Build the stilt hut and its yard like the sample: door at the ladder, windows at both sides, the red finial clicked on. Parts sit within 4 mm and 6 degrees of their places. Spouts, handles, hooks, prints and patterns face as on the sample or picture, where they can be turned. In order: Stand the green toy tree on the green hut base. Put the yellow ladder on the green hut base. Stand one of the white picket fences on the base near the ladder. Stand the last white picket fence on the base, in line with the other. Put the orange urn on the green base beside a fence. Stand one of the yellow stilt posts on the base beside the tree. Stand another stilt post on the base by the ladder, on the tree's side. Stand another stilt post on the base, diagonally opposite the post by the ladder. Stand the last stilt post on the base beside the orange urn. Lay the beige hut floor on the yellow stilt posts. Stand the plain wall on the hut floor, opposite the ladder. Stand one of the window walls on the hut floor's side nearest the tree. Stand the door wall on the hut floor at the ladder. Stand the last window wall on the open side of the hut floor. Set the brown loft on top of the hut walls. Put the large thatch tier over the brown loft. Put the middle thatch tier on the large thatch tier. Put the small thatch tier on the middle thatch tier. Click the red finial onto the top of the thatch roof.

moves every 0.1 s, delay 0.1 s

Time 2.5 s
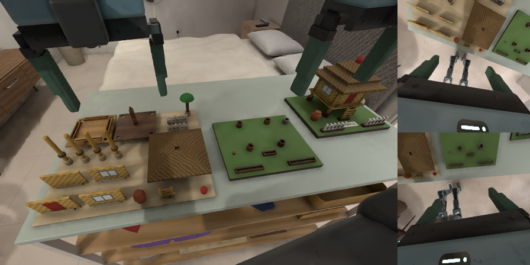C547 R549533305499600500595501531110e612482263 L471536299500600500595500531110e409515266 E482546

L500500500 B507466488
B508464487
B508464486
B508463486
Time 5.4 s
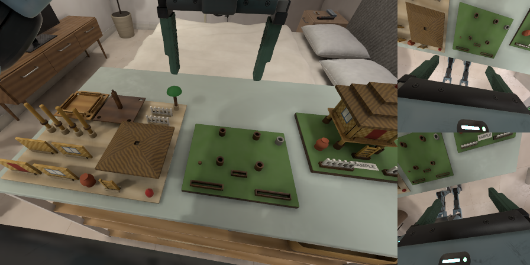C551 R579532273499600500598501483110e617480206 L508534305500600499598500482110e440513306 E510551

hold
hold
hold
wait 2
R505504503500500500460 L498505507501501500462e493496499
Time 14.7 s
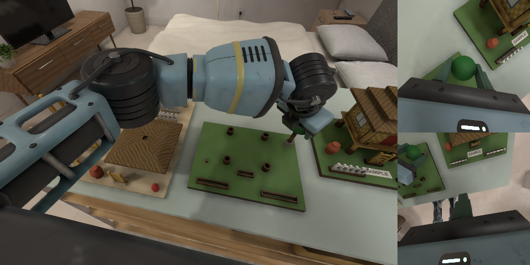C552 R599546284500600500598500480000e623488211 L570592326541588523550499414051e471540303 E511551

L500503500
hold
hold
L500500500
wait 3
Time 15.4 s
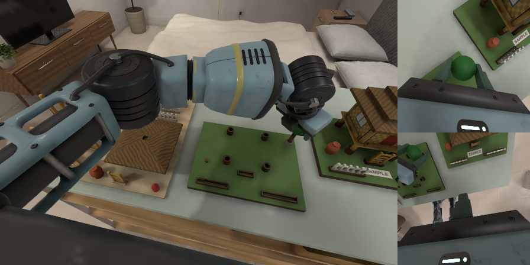C552 R599546284500600500598500480000e623488211 L570593326541588523550499414051e471541303 E511551

L500500500500500500518
hold
hold
hold
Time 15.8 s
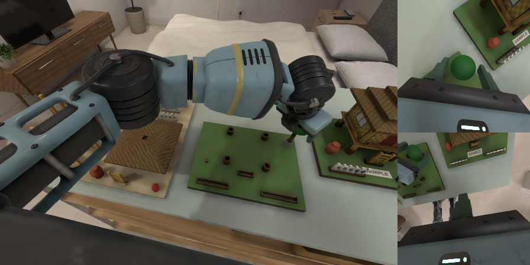C552 R599546284500600500598500480000e623488211 L570593326541588523550499414069e471541303 E512551

hold
hold
hold
L500493500
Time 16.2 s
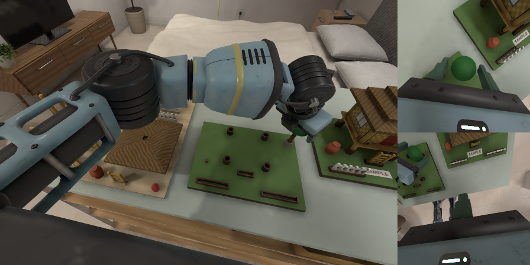C552 R599546284500600500598500480000e623488211 L570593326541588523550499414069e471541303 E512551

L500485500
L500477500
L499473500500500501483
L492473499499499501500
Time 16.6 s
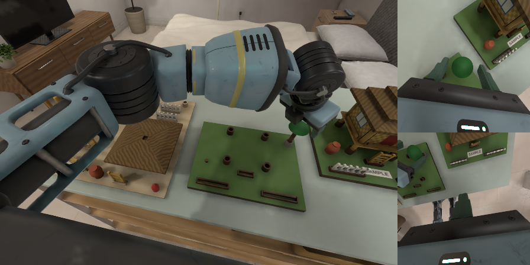C552 R599546284500600500598500480000e623488211 L569584326541588523550499414068e471536303 E512551

L483477496497497502500
L469488493495494503500
L457499490493492504500
L449505489492491506500
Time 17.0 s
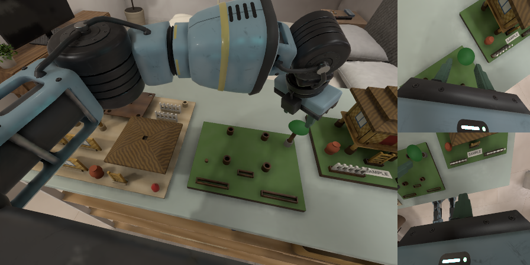C552 R599546284500600500598500480000e623488211 L559578324536591521556497417052e465532305 E511551

L446507488492490506500
L446508487492490506500
L447508487492490506500
L446508487492490506500
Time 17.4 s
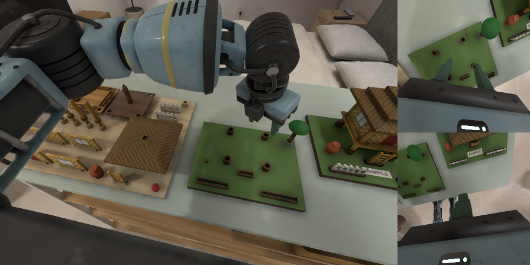C552 R599546284500600500598500480000e623488211 L536580318526595515568493427052e448531310 E512551

L446508487491490507500
L446508487491490507500
L446507487492490506500e458499497
L446507486492490506500
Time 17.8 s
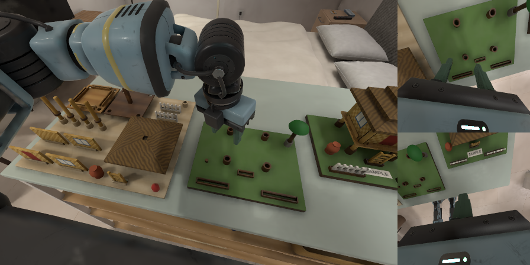C552 R599546284500600500598500480000e623488211 L513583313516599506579491439052e430532311 E512551

L447507486491490506500
L447508486491490506500
L446507487492490507500
L446507487492491507500
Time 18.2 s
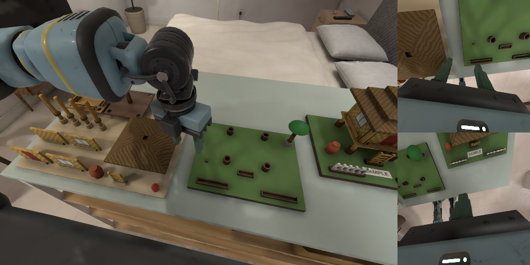C552 R599546284500600500598500480000e623488211 L490586306507600496588492453052e411533308 E511551

L447507486491491506500e459503482
L447507486492490506500e459502479
L447506487492490506500e460503476
L450507487492491506500e463505475
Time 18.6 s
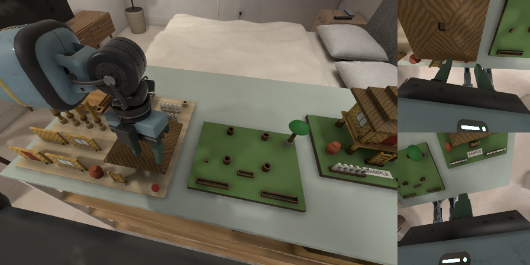C552 R599546284500600500598500480000e623487211 L466588300500599485594495467052e393534299 E512551

L454510488493491505500e467505474
L464513491494493505500
L475513493496496503500
L486509496498498502500
